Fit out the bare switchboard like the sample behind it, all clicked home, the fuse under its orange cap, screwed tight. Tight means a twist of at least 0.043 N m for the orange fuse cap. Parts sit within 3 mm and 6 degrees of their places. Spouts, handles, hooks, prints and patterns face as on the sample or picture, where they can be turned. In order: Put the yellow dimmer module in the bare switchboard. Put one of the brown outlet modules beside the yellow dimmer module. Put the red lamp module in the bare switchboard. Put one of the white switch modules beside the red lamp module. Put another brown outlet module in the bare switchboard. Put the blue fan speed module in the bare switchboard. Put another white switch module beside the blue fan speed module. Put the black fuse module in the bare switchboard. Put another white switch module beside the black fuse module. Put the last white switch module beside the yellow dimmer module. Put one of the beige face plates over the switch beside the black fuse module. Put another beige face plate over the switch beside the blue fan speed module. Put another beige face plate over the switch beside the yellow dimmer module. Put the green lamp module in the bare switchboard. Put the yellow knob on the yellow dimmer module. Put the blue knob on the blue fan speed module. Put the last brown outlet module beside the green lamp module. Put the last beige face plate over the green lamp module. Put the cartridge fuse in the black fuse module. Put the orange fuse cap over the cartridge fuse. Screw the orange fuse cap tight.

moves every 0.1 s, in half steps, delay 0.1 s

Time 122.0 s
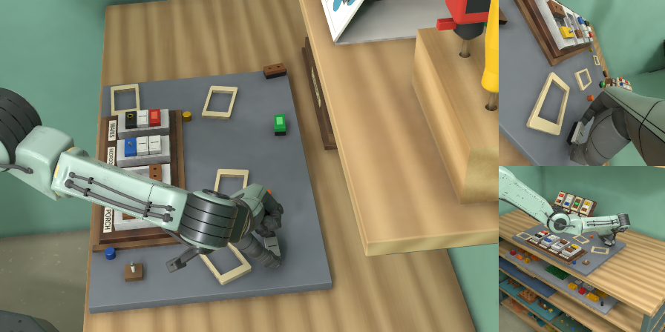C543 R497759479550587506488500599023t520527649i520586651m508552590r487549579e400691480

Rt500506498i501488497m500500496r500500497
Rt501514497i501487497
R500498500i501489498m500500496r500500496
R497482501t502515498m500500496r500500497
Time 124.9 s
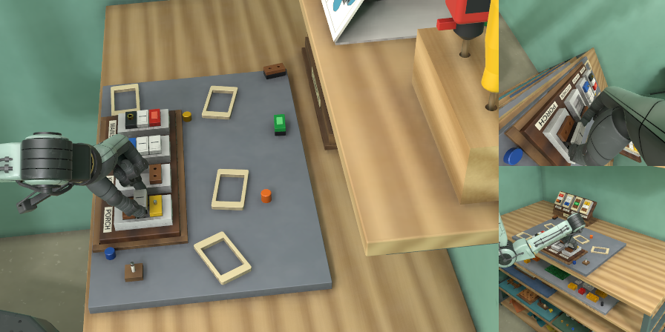C543 R441749501551586504492500600023t520526648i520583650m508554576r486551567e344720504

R500514500
R500510500
R500506500
hold
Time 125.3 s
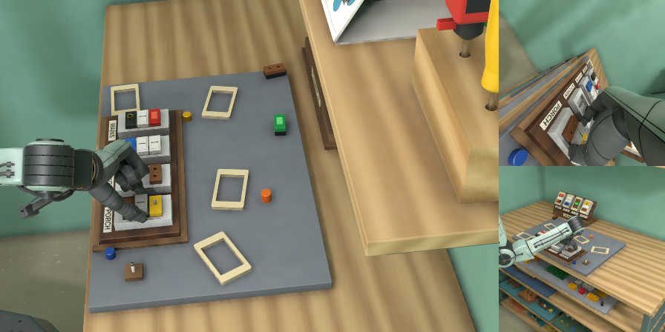C543 R441752501551586504492500600023t520526648i520583650m508554576r486551567e343721504

hold
Rt501511498i501489498
Rt500504499i500495499
Rt500499500i500501500
hold
Ri500501500
Rt500499500
Rt500498500i500502500
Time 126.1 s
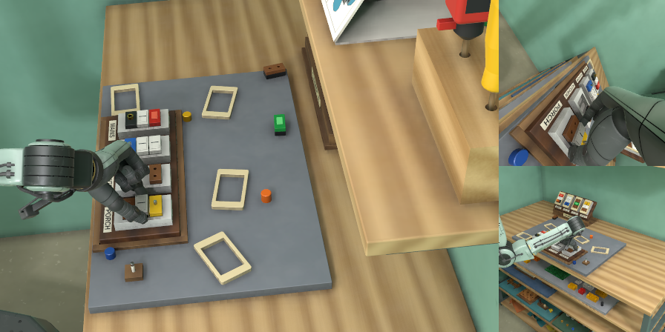C543 R441752501551586504492500600026t519524648i520585650m508554576r486551567e343721504

Rt500496500i500504500
hold
Rt500499500i500503500m500499506r500498505
Rt500501500m500498509r500499506
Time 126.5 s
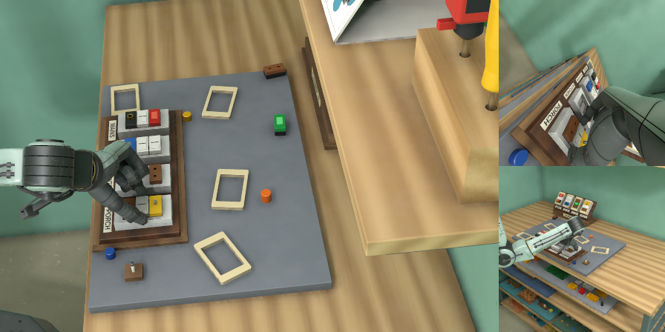C543 R441752501551586504492500600031t519521648i520589650m508554576r486551567e343721504

R500492500m500498509r500500508
R500482500t500502500i500498500m499500509r501498509
R502480501500500506500t500505500i500495500
R502484501499500515500t500508500i501491500
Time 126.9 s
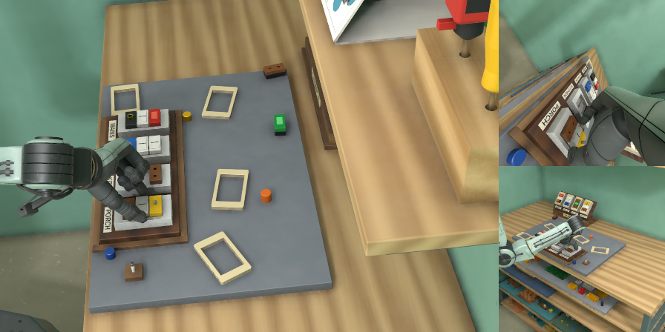C543 R441750501551586504492500600029t519522648i520590650m508551586r486550576e344720504

R504490501498500516500t500510500i501489500r500500501
R504496501498500516500t500510500i501488500
R504500500497500518500t500510500i500494500
R504498500500500517500t500508500i500494500
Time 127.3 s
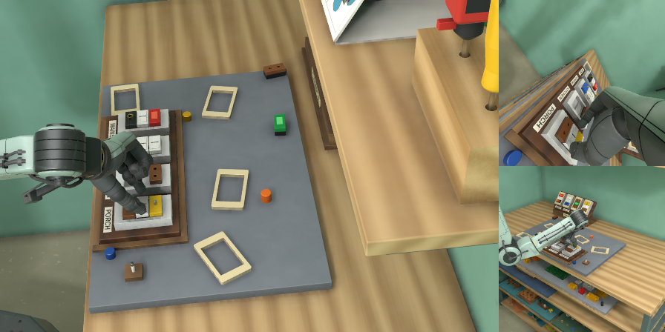C543 R441748501541591503492501600014t520532648i521578650m508552590r487548580e350720502

R504500501500500517500t500501500i500496499m500500499r500500499
R504500501498500516500i500498500m501500500r500500499
R502500501498500512500t500501500i500499500r500501500
R500500500i500498499r500501500
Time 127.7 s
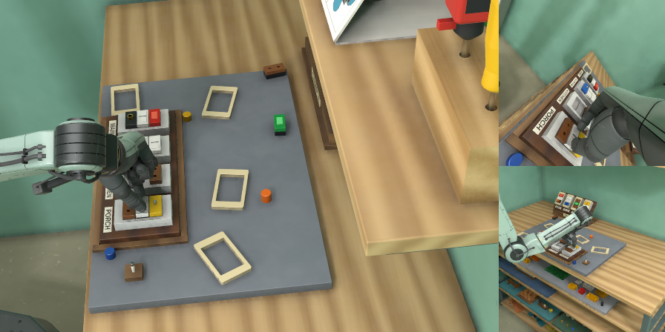C543 R441748501528596502492500600006t520537648i521573650m508552589r487548579e356718500

Rt500500501i500499500m499500500r500500501
R500502500t500502500m499500500
R500504500t500504499i500497500m500500499r500499499
R500506500t500502500i500501500m500501500r500499500
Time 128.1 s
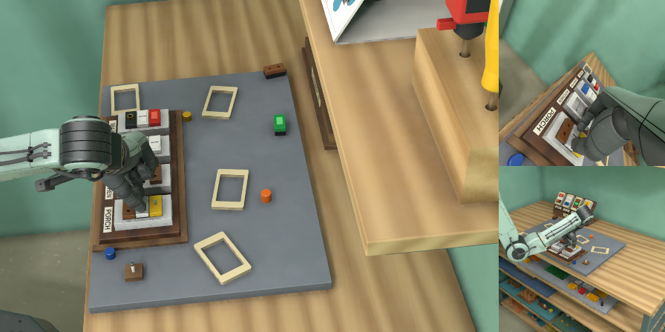C543 R441748501526596501492501600005t520538649i521572650m508552590r487549580e357718500

R500512500i500501500r499500500
R501520498r500500501
R503528499
R503534499t500499500m500499500
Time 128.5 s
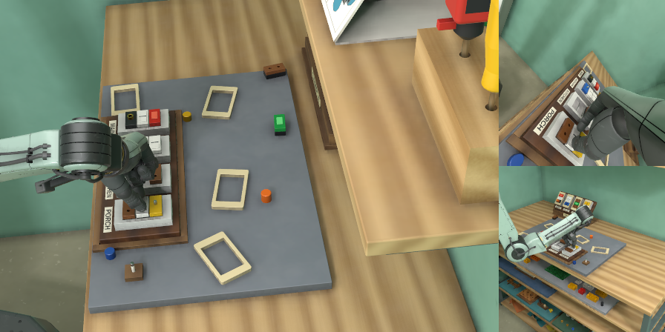C543 R441749501527596502492500600003t519541649i521572650m508553590r486548580e357718500

R504540500499500502500
R504542500
R504544500t500499500
Ri500503501
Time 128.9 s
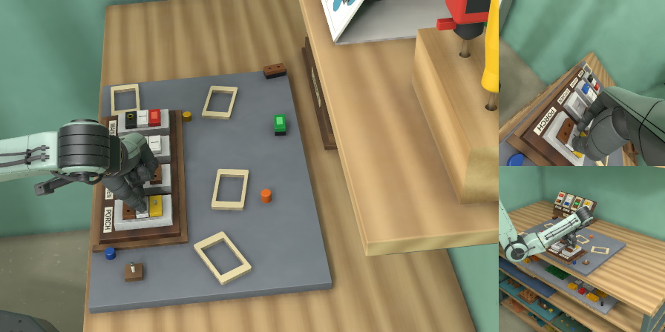C543 R441749501528596502492500600003t519540648i521572649m508552590r487548580e357718500

Rt500504499i500498500m500500499r500500499
Rt501509498i501493498m500500496r500500496
R504542500t501512497i501490497m500500497
R508520501t500502501i500500501r500500498
R517490506498502506500t500476504i498525504m500500501r500500501
R550476521498506510500t500458502i497546501m500500502r500500503
